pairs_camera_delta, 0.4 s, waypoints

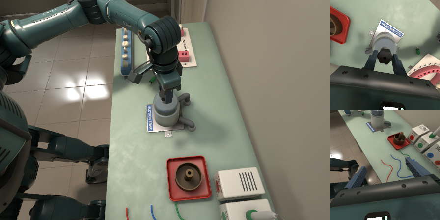R -158 289 354, 44 -27 85, 90 12 -43, 110. L 1 -51 567, 3 51 86, -37 -80 48, 41. Base. Camera 609, -2 -51 -86

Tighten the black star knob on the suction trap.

L: rotation rx=+1.8 ry=+26.7 rz=+45.0 grip=-9 | base forward=+0 left=+0 turn_left=+0.0
